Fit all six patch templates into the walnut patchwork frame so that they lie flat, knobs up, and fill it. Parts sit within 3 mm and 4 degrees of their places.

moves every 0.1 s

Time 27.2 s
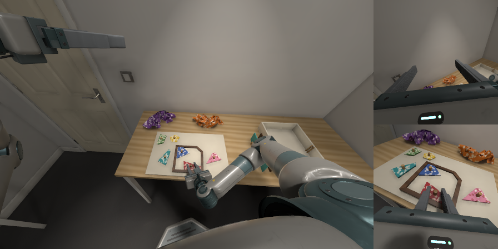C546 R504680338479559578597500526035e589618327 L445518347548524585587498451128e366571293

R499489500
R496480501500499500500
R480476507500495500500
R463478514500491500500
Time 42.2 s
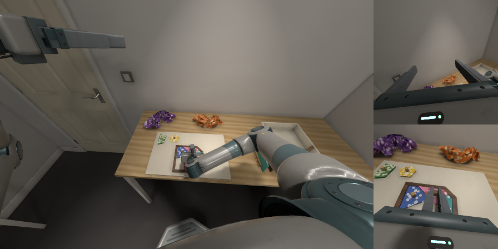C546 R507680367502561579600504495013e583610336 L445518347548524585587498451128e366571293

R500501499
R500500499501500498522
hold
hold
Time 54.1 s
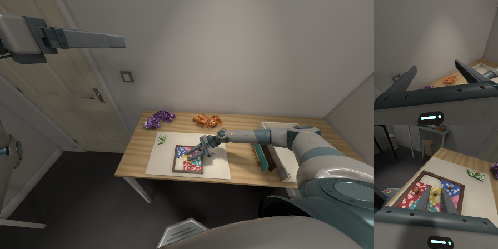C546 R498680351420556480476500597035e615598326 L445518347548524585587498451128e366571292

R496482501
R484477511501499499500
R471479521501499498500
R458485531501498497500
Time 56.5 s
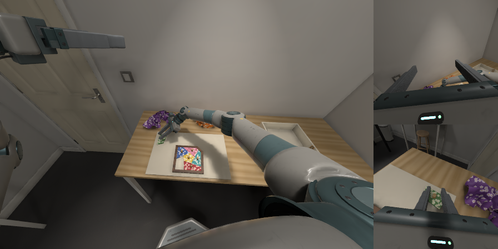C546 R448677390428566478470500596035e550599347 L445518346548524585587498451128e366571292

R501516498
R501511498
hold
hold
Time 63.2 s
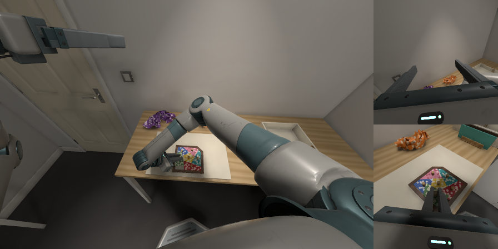C546 R488670345557570543555507417013e516580348 L445518347548524585587498451128e367571292

R507511491500512500500e490497497
R505511495500507501500e492499497
Re496501498
hold
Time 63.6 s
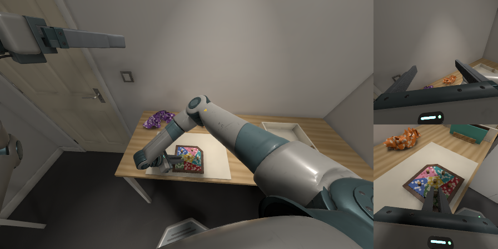C546 R490674343561570536545507411013e514579347 L445518347548524585587498451128e367571292

R501500499
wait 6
R502500500
hold
hold
R501503500
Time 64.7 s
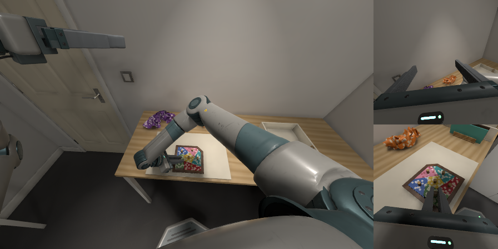C546 R490674344561570536545507411013e514579347 L445518347548524585587498451128e367571292

R501506499
R501509499
R501508499
R501508499
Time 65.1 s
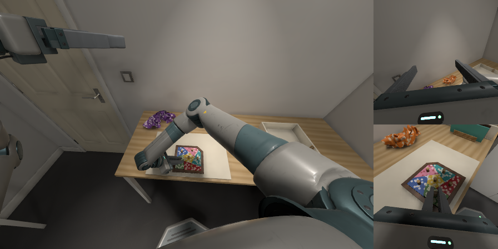C546 R490677344561570536545507411013e514581346 L445518347548524585587498451128e367571292

R501506499
R502504498
R503502498
R503501498
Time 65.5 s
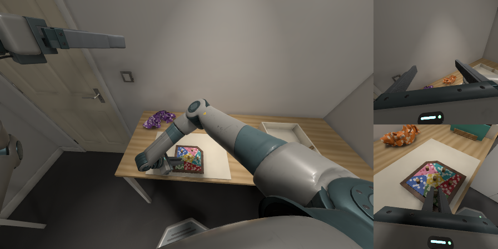C546 R490679343561570536545507411013e513582346 L445518347548524585587498451128e367571292

R502502499500500499500
R501502499499500497500
R501503500498500495500
R501503500498500494500
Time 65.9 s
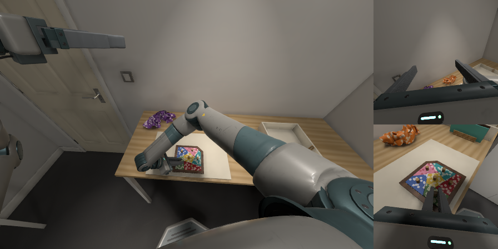C546 R490679343563569536545505411013e512583345 L445518347548524585587498451128e367571293

R501502499498500494500
R501501499498500496500
R501500499499500498521
hold
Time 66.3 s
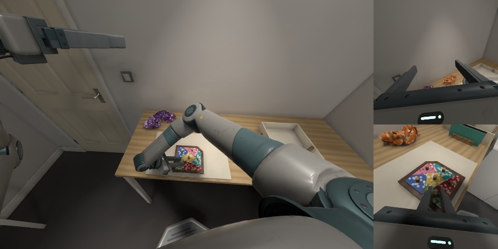C546 R490680343567566534545500411034e510585343 L445518347548524585587498451128e367571292

hold
hold
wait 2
R501489500
R502478498
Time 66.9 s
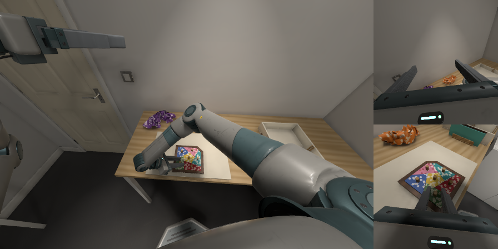C546 R490680343567566534545500411034e510585343 L445518347548524585587498451128e367571292

R505463489e502474510
R508453477e497460511
R511449465e488450508
R514450456e484450504
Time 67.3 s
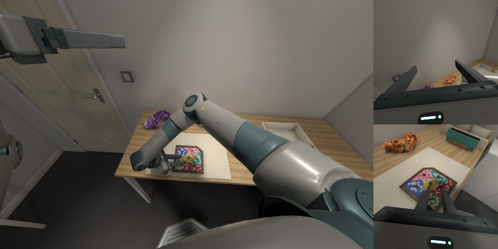C546 R492666337566566535546500411034e509573346 L445518347548524584587498451128e367571292

R516455452e486461501
R516460452e486468498
R515470458e484473495
R513480465e483480493
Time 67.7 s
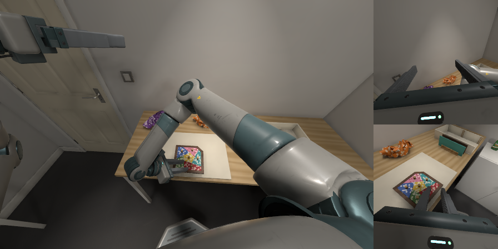C546 R496653323566566535546501411034e504561347 L445517347548524585587498451128e367571293

R509490477
hold
hold
hold
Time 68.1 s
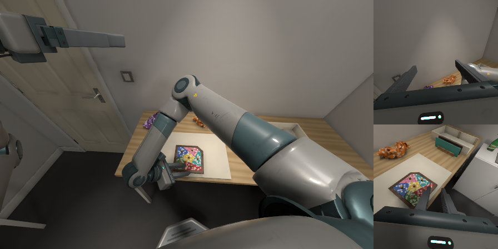C546 R498650317567566534546500411034e501558345 L445517347548524585587498451128e367571293

hold
hold
R501499499
hold
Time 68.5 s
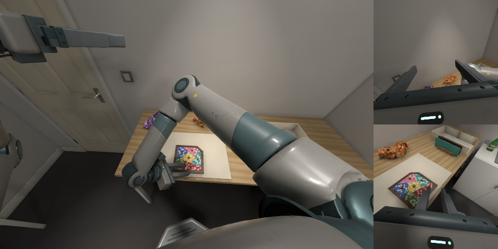C546 R498650317567566534545500411034e501558345 L445517347548524585587498451128e367571293

hold
hold
hold
hold
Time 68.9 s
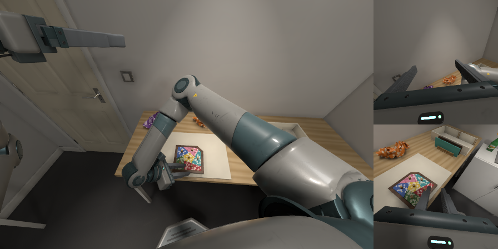C546 R498650317567566534545500411034e501558345 L445517347548524585587498451128e367571293

done
